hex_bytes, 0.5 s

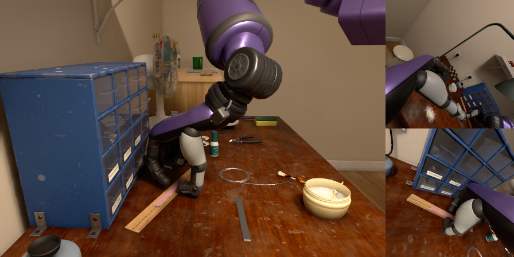R -48 330 572, -8 100 4, -84 -8 53, 10, tips 29 55 197, 30 106 199, 11 77 123, -17 71 109, -38 69 99. L 297 77 46, -62 10 78, 73 -29 62, 168, tips 26 18 216, 37 -182 218, 7 -183 219, -22 -184 213, -49 -181 180. Camera 338, 0 29 96, 100 0 0

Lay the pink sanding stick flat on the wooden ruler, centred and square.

7ED7A167677781B7C7F0C7FF83D7FE8067FB7F47F67FA85280380D83A8017FE817800800800800800800000800800800800800800800800800800800800800800800
